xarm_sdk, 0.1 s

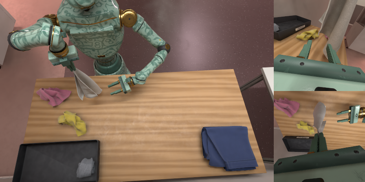R 477 -63 455, 8 -1 -100, -21 98 -2, 2. L 495 79 177, 24 -96 -15, -97 -24 0, 45. Base. Camera 882 211 1108, -36 3 -93, 10 99 0
right.set_servo_cartesian([477.1, -62.9, 454.7, -178.6, 4.3, -167.7])
right.set_gripper_position(19)
left.set_servo_cartesian([494.6, 79.2, 176.5, 179.4, -81.1, -75.4])
left.set_gripper_position(350)
base.move(0.0, 0.0, 0.0)

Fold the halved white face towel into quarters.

right.set_servo_cartesian([477.1, -63.1, 454.9, -178.7, 4.3, -167.8])
right.set_gripper_position(8)
left.set_servo_cartesian([504.7, 60.2, 179.9, 179.1, -81.0, -76.0])
base.move(0.1, 0.1, 0.0)
